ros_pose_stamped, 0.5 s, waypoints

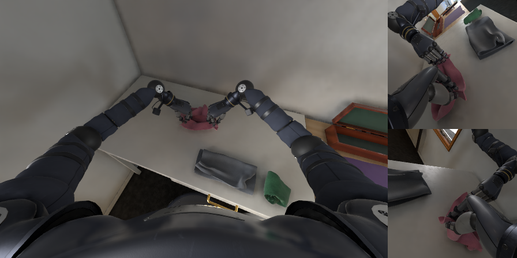R 512 -106 884, -2 5 -100, -25 97 5, 3, tips 15 33 126, 22 49 125, 4 51 126, -13 47 121, -28 49 109. L 533 48 883, 0 -4 -100, 9 100 -4, 0, tips 14 -36 125, 22 -50 126, 4 -51 125, -12 -47 122, -28 -49 109. Base. Head 0 57. Camera 120 0 1437, 54 0 -84, 0 -100 0
right_pose: {position: {x: 0.5125, y: -0.1058, z: 0.8844}, orientation: {x: 0.125, y: -0.992, z: -0.027, w: 0.006}}
right_gripper: {position: 0.0026}
right_thumb: {thumb_x: 0.0151, thumb_y: 0.0327, thumb_z: 0.1258}
right_index: {index_x: 0.0218, index_y: 0.0495, index_z: 0.1253}
right_middle: {middle_x: 0.0037, middle_y: 0.0511, middle_z: 0.1255}
right_ring: {ring_x: -0.0127, ring_y: 0.0469, ring_z: 0.1214}
right_little: {little_x: -0.0280, little_y: 0.0487, little_z: 0.1090}
left_pose: {position: {x: 0.5330, y: 0.0476, z: 0.8827}, orientation: {x: 0.044, y: 0.999, z: -0.020, w: 0.000}}
left_gripper: {position: 0.0000}
left_thumb: {thumb_x: 0.0142, thumb_y: -0.0356, thumb_z: 0.1251}
left_index: {index_x: 0.0218, index_y: -0.0500, index_z: 0.1256}
left_middle: {middle_x: 0.0042, middle_y: -0.0512, middle_z: 0.1254}
left_ring: {ring_x: -0.0123, ring_y: -0.0469, ring_z: 0.1215}
left_little: {little_x: -0.0278, little_y: -0.0489, little_z: 0.1093}
base: {forward: 0.0000, left: 0.0000, turn_left: 0.000}
head: {pan: -0.001, tilt: 0.994}

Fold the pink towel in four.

right_pose: {position: {x: 0.5029, y: -0.0763, z: 0.9744}, orientation: {x: -0.068, y: -0.997, z: -0.040, w: -0.017}}
right_gripper: {position: 0.0000}
right_thumb: {thumb_x: 0.0168, thumb_y: 0.0581, thumb_z: 0.1169}
right_index: {index_x: 0.0202, index_y: 0.0397, index_z: 0.1207}
right_middle: {middle_x: 0.0046, middle_y: 0.0460, middle_z: 0.1231}
right_ring: {ring_x: -0.0126, ring_y: 0.0465, ring_z: 0.1212}
right_little: {little_x: -0.0279, little_y: 0.0486, little_z: 0.1090}
left_pose: {position: {x: 0.5105, y: 0.0867, z: 0.9740}, orientation: {x: -0.105, y: 0.993, z: -0.039, w: 0.022}}
left_gripper: {position: 0.0003}
left_thumb: {thumb_x: 0.0166, thumb_y: -0.0564, thumb_z: 0.1178}
left_index: {index_x: 0.0195, index_y: -0.0398, index_z: 0.1211}
left_middle: {middle_x: 0.0046, middle_y: -0.0453, middle_z: 0.1225}
left_ring: {ring_x: -0.0123, ring_y: -0.0467, ring_z: 0.1215}
left_little: {little_x: -0.0277, little_y: -0.0494, little_z: 0.1093}
base: {forward: 0.0001, left: 0.0000, turn_left: 0.000}
